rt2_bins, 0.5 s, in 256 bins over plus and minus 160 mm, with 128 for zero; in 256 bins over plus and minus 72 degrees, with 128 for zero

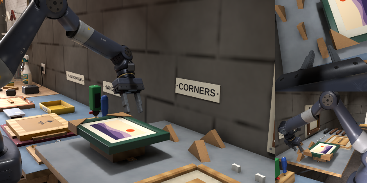R 570 -71 1053, -8 -52 -85, -100 1 9, 45. Base. Camera -21 -954 1323, 56 81 -19, 82 -57 0

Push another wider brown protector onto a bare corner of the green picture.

0 126 119 107 129 129 128 151 128 128 128
